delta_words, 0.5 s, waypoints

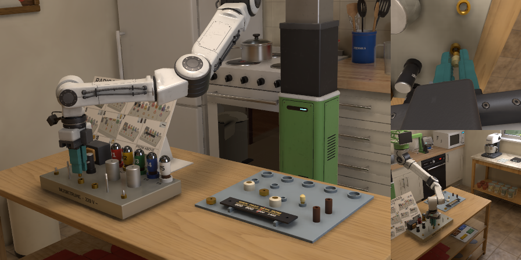R -355 517 1484, 0 100 0, -38 0 -92, 13. Base. Camera 608, -1 27 96, 100 5 0

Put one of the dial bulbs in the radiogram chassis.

R down 16 close 2 B500500500
